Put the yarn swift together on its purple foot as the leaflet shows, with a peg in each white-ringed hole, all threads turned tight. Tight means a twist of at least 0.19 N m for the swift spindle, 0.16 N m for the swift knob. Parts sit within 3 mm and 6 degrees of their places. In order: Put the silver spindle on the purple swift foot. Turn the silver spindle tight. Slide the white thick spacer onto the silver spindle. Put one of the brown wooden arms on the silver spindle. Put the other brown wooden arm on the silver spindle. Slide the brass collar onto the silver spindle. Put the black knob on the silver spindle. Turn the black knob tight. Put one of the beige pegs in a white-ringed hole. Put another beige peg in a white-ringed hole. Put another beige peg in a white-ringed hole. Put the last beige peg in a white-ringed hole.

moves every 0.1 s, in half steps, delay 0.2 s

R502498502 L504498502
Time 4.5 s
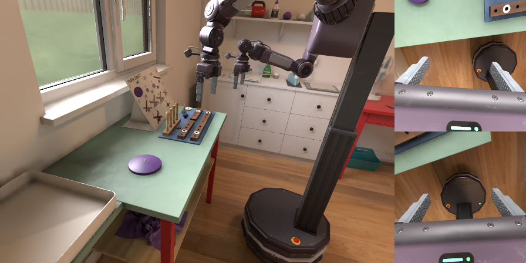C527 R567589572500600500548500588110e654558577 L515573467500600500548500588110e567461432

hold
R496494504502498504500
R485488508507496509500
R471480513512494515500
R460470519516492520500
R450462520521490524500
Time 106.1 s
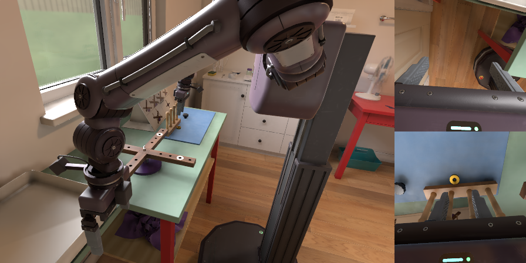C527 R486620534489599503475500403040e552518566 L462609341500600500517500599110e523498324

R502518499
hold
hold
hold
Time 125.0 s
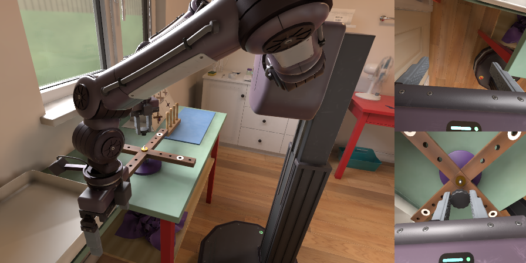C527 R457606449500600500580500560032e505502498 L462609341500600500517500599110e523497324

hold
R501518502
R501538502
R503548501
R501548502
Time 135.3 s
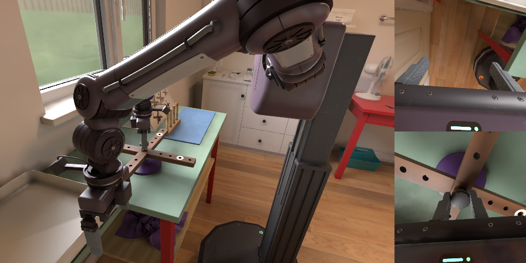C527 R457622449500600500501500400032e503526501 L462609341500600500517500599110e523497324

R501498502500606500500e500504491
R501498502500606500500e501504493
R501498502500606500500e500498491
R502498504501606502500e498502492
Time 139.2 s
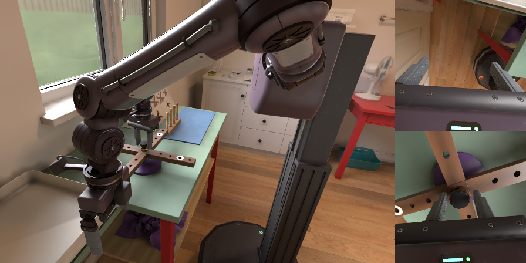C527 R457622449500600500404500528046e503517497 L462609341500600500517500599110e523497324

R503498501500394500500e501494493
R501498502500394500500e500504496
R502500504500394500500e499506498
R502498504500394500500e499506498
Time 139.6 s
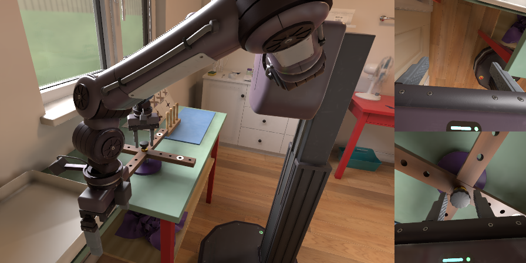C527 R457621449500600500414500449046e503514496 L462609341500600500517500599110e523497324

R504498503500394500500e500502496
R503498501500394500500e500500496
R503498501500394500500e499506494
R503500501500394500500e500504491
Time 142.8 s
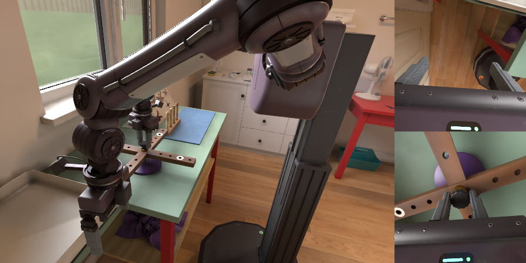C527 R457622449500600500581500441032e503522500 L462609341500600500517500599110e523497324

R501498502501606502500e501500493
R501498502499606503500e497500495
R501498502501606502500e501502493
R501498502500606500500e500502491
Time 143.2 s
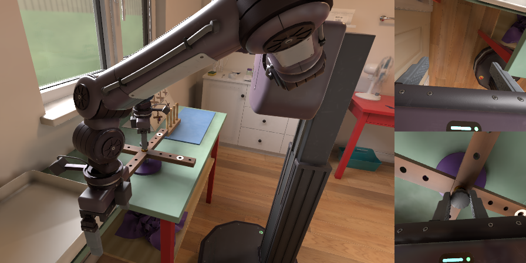C527 R457622449500600500512500401032e503526501 L462609341500600500517500599110e523497324

R501498502500606500500e500500491
R501498502501606502500e501502493
R501498502501606502500e501502493
R502498504500606500500e501498493
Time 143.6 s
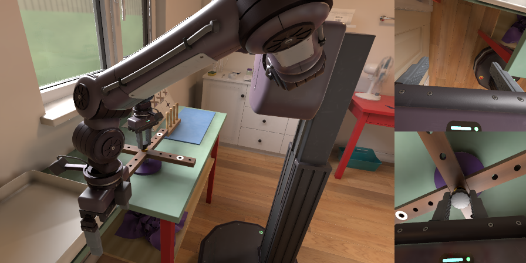C527 R457622449500600500428500431032e503526501 L462609341500600500517500599110e523497324

R502498504500606500500e501500493
R502498504500606500500e498504492
R502498504500606500500e501500493
R502498504500606500500e501500493
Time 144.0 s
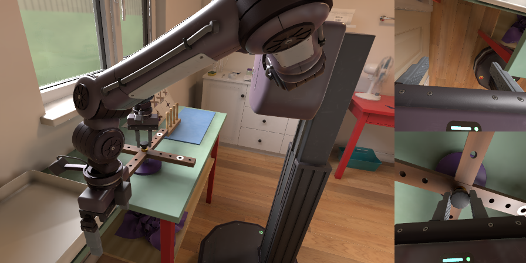C527 R457622449500600500400500496032e503526501 L462609341500600500517500599110e523497324

R502498504500606500500e501500493
R502498504500606500500e501500493
R504498503500606500500e498504492
R504498503500606500500e498504492
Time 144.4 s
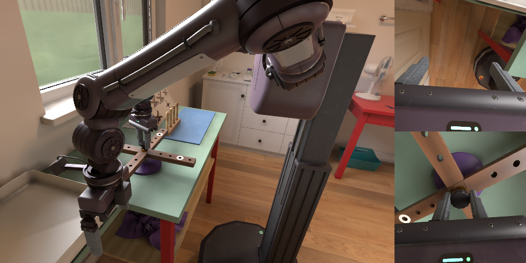C527 R457622449500600500436500577032e503526501 L462609341500600500517500599110e523497324

R504498503500606500500e503506496
R504498503500608500500
R504496503500600500500
R504496503500560500500
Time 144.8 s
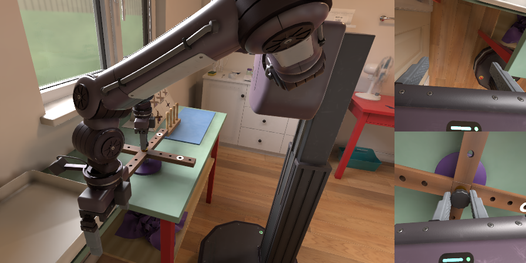C527 R457622449500600500514500599032e503528502 L462609341500600500517500599110e523497324

R504496503500520500500
hold
hold
hold
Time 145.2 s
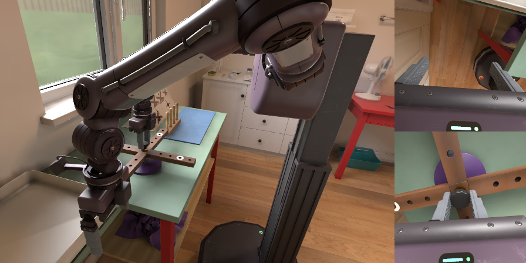C527 R457622449500600500540500592032e503530502 L462609341500600500517500599110e523497324

hold
hold
hold
R505494502
hold
hold
R505494502500500500514
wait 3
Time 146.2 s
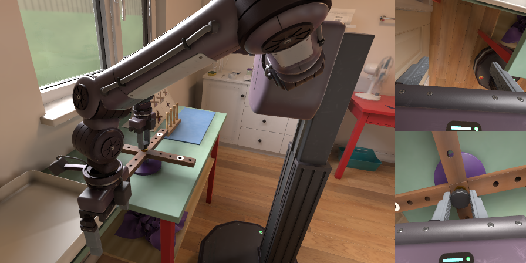C527 R457622449500600500540500592032e503530502 L462609341500600500517500599110e523497324

hold
hold
R501500502500476500500
R501500502500432500500e498482488
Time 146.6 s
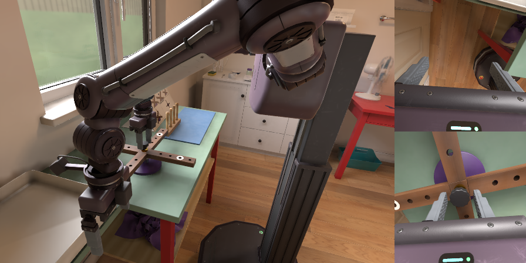C527 R457621449500600500540500592046e503530502 L462609341500600500517500599110e523497324

R503498501500402500500
R504498503500394500500
R504498503500394500500e500472484
R503498501500394500500
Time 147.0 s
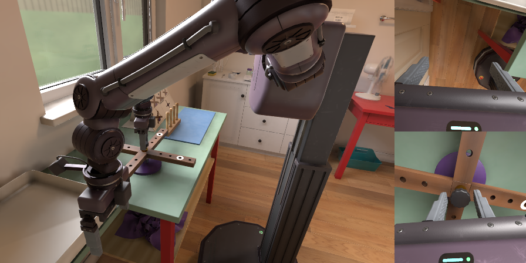C527 R457621449500600500485500599046e503526501 L462609341500600500517500599110e523497324

R503498501500394500500
R504498503500394500500e499472487
R504498503500394500500
R504498503500394500500
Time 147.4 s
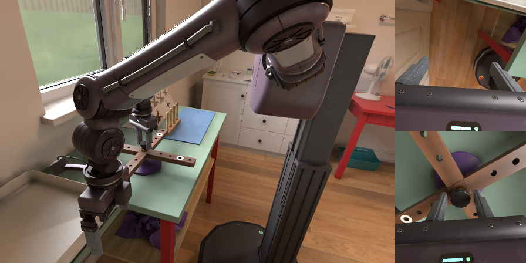C527 R457621449500600500417500556046e503520499 L462609341500600500517500599110e523497324

R501498502498396501500
R503498501500396500500e500494488
R504498503500394500500e500502496
R504500503500394500500e500502491
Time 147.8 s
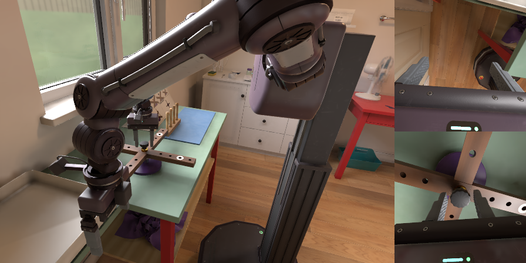C527 R457621449500600500405500468046e503514496 L462609341500600500517500599110e523497324

R502498504500394500500e499506494
R503498501500394500500e499506498
R504500503500396500500e500504496
R501498502500394500500e500502496
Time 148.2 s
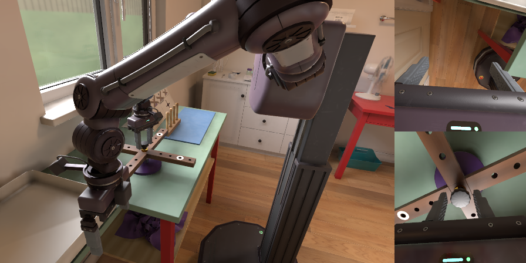C527 R457621449500600500459500409046e503514496 L462609341500600500517500599110e523497324

R501498502500394500500e499504498
R503498501500394500500e500500496
R504498503500394500500e500502496
R503498501500394500500e500502496
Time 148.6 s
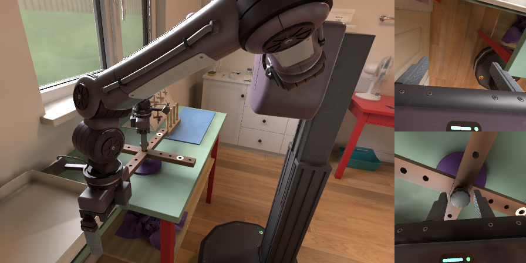C527 R457621449500600500539500408046e503513496 L462609341500600500517500599110e523497324

R503498501500394500500e500502496
R503498501500394500500e500502491
R504498503500394500500e499506498
R504498503500394500500e500502496
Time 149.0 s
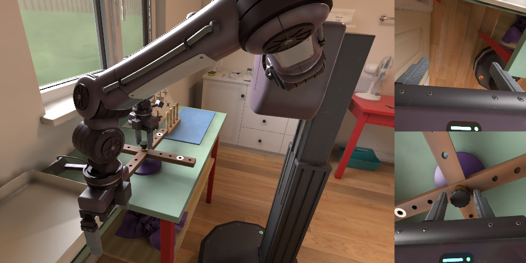C527 R457621449500600500594500466046e503513496 L462609341500600500517500599110e523497324

R504500503500394500500e500502496
R503498501500394500500
R501498502500418500500
R501498502500462500500
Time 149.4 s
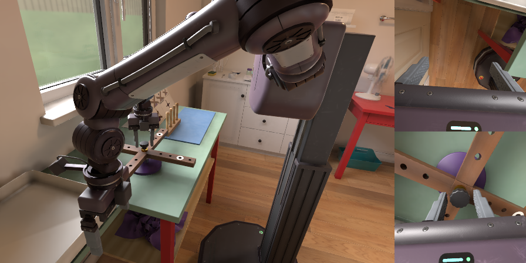C527 R457621449500600500589500546046e503512495 L462609341500600500517500599110e523497324

hold
hold
R502498504500500500460
R504498503500500500460
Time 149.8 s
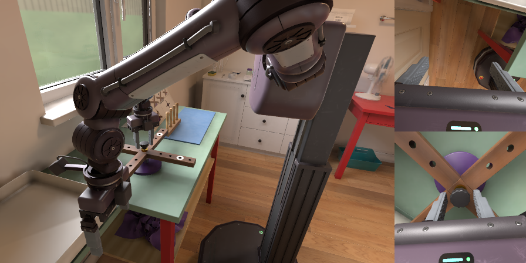C527 R457621449500600500580500560046e503510494 L462609341500600500517500599110e523497324

R503498501500500500460
R503498501500502500460
R504498503500502500490
R504498503500500500490
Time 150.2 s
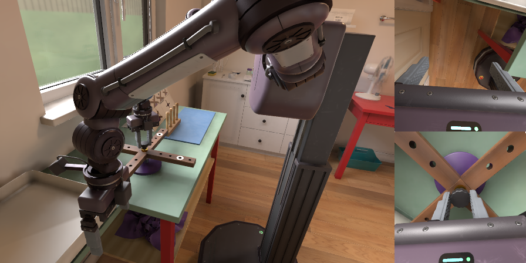C527 R457621449500600500580500560032e503511494 L462609341500600500517500599110e523497324

R504498503500524500490
R504498503500568500500
R504498503498598501500
R503498501498604501500
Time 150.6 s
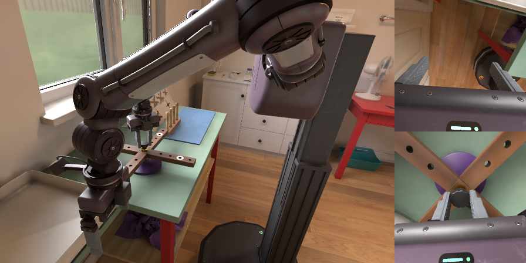C527 R457621449500600500592500538032e503513496 L462609341500600500517500599110e523497324

R503498501500606500500
R503498501501606502500
R503498501500606500500
R503498501500606500500
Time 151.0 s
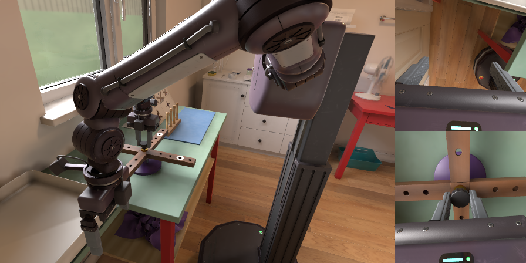C527 R457621449500600500591500459032e503520499 L462609341500600500517500599110e523497324

R504498503499606503500
R504498503499606503500e499518503
R504498503500606500500e498506492
R504498503500606500500e497504490
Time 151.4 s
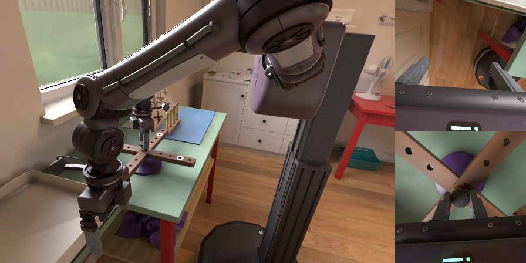C527 R457621449500600500532500405032e503525502 L462609341500600500517500599110e523497324

R504498503500606500500e498504492
R504498503500606500500e496500489
R504498503500606500500e497504490
R504498503500606500500e501502493
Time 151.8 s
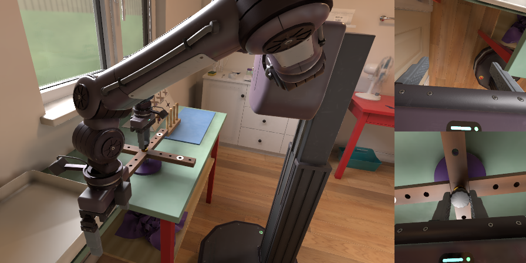C527 R457621449500600500461500408032e503525502 L462609341500600500517500599110e523497324

R504498503500606500500e500500491
R504498503500606500500e500500491
R504498503500606500500e500502491
R504498503500606500500e500502491
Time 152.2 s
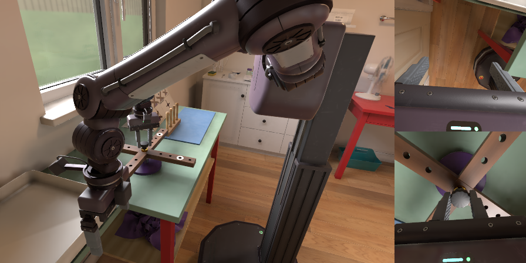C527 R457621449500600500406500465032e503525502 L462609341500600500517500599110e523497324

R504498503500606500500e501504493
R504498503500606500500e501504493
R504498503500606500500e500500491
R504498503500606500500e501504493
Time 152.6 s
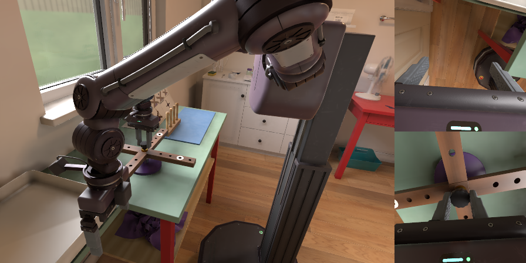C527 R457621449500600500416500554032e503525501 L462609341500600500517500599110e523497324

R504498503500608500500e501502493
R504498503500606500500
R504498503500606500500e501520497
R504498503500606500500
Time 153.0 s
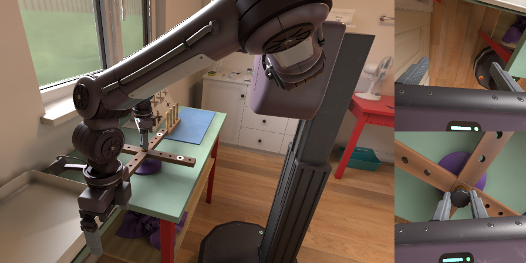C527 R457621449500600500482500598032e503526502 L462609341500600500517500599110e523497324

R504498503500582500500
R504496503500538500500
hold
hold
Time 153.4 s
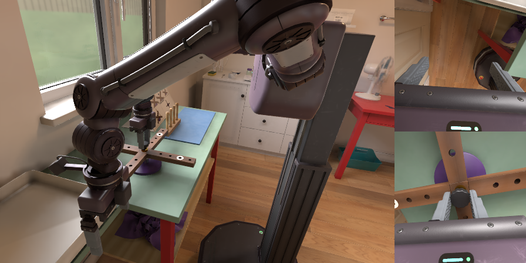C527 R457621449500600500538500592032e503530503 L462609341500600500517500599110e523497324

R504496503500500500514
hold
hold
hold
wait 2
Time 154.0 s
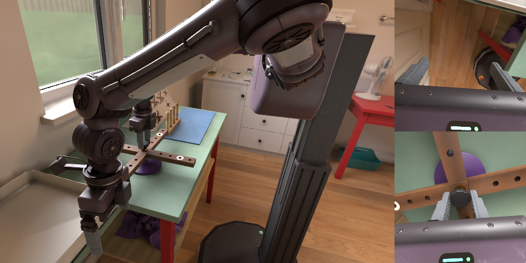C527 R457621449500600500540500592046e503530503 L462609341500600500517500599110e523497324

R503500501501494502500
R503500501501458502500
R503498501500422500500e498478488
R503498501500406500500
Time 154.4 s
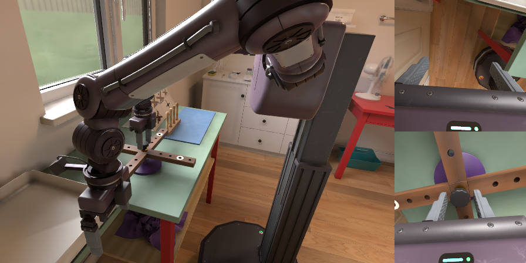C527 R457621449500600501526500597046e503529502 L462609341500600500517500599110e523497324

R504498503500404500500
R504498503500404500500
R503498501500404500500e496474484
R503498501500404500500
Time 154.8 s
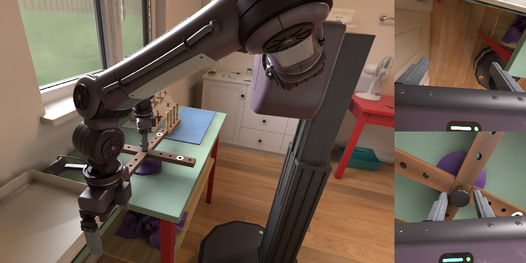C527 R457621449500600500455500589046e503524501 L462609341500600500517500599110e523497324

R501498502500404500500
R503498501500404500500
R504498503500404500500e501472481
R504498503500404500500
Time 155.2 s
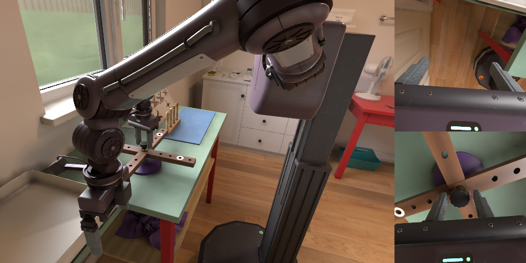C527 R457621449500600500406500534046e503518499 L462609341500600500517500599110e523497324

R503498501500404500500e501484486
R503498501500404500500e500502491
R502498504500412500500
R502498504500446500500
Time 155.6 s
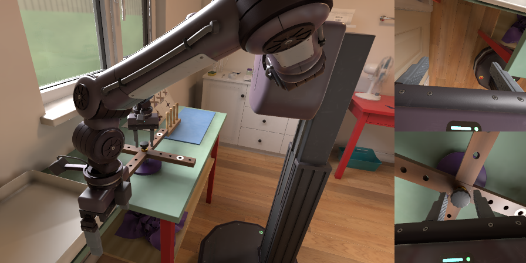C527 R457621449500600500405500470046e503514496 L462609341500600500517500599110e523497324

hold
hold
R504500503500500500460
R504500503500500500460
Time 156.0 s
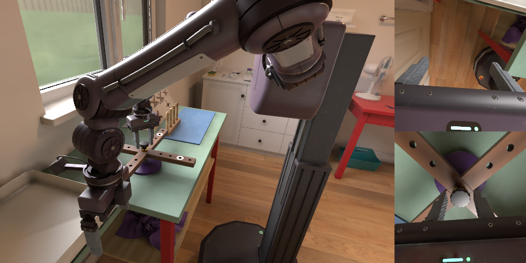C527 R457621449500600500420500440046e503513496 L462609341500600500517500599110e523497324

R503498501500500500460
hold
R501498502498500501463
hold
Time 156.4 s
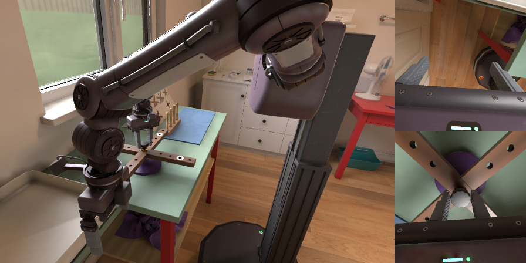C527 R457621449500600500420501440032e503513496 L462609341500600500517500599110e523497324

R504498503501508502500
R504498503501540502500
R502498504498576501500
R504498503498590501500
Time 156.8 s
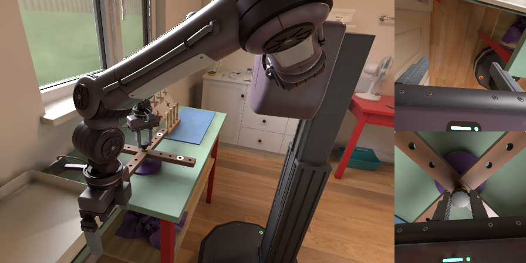C527 R457621449500600501413500451032e503514496 L462609341500600500517500599110e523497324

R504498503500592500500
R504498503500594500500
R504498503499594503500
R504498503500592500500e500524500
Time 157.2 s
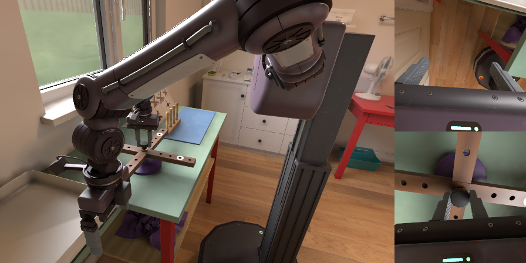C527 R457621449500600500401500512032e503519499 L462609341500600500517500599110e523497324

R504498503500592500500
R504498503501592502500e500514496
R504498503500594500500e501506493
R504498503500594500500e500500491
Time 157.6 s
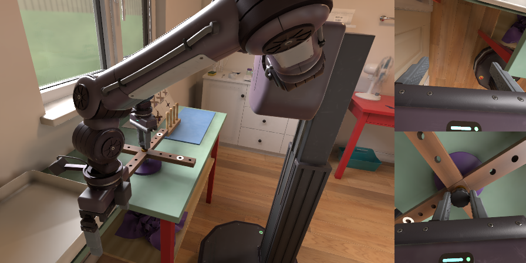C527 R457621449500600500433500574032e503525501 L462609341500600500517500599110e523498324

R504498503500586500500
R504498503500554500500
hold
hold
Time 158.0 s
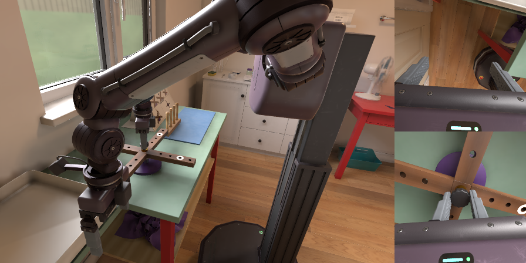C527 R457621449500600500491500600033e503526502 L462609341500600500517500599110e523498324

hold
R501498502500504500516
hold
hold
hold
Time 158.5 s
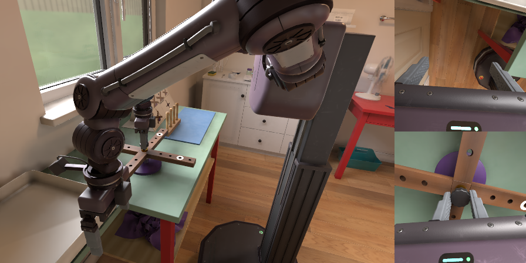C527 R457621449500600500495500600032e503527501 L462609341500600500517500599110e523497324

hold
hold
R505498502
hold
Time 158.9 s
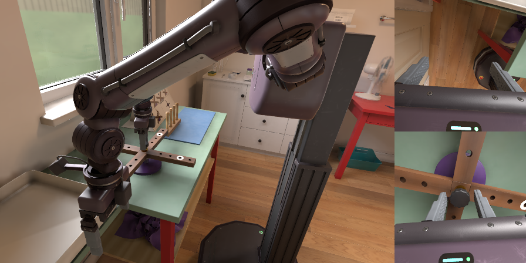C527 R457621449500600500496500600048e503527501 L462609341500600500517500599110e523497324

hold
hold
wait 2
R503500501
R503502501
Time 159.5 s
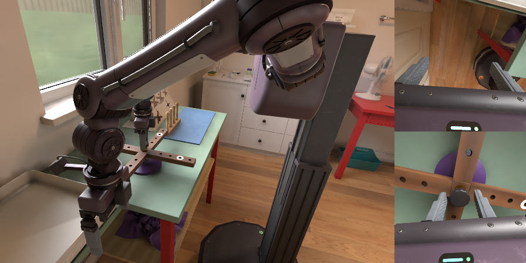C527 R457621449500600500496500600048e503527502 L462609341500600500517500599110e523497324

hold
hold
hold
R504478503
R504456507499500503500e499472510
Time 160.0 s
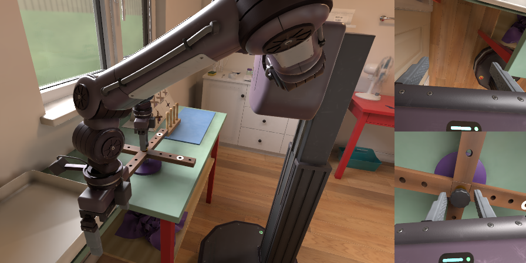C527 R457622449500600500496500600048e503527501 L462609341500600500517500599110e523497324

R511440524499502507500e505450534 Le491500505
R522436545500506509496e511444562
R534452570501510513500e522456586
R541472587499510519493
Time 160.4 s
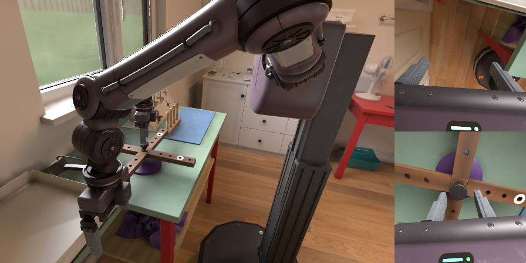C527 R458612452496600500497500600048e504517511 L462609341500600500517500599110e523497324

R545482594500512521500
R546482596501512522500
R546482596503512521500
R546484596503512521495e568490586
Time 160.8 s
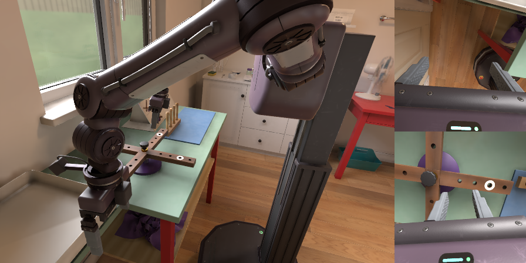C527 R466606469484599501505500600041e511513530 L462609341500600500517500599110e523498324

R544484597503512521500e576490579
R543484595504512520500
R540490594504512520500
R534498591504512520496
